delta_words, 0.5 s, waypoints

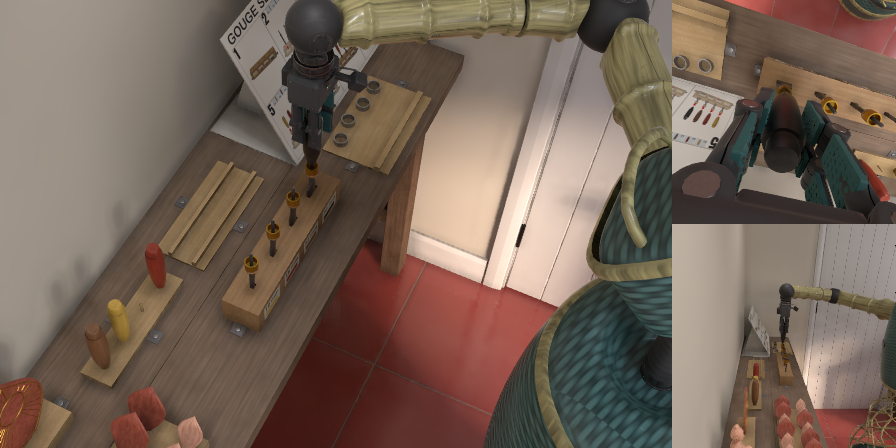R 1 1265 1101, 0 100 0, -43 0 -90, 30. Base. Camera 1497, 3 81 58, 100 -3 0

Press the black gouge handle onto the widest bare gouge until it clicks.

R down 12 tipaway 0 close 30 B500500500
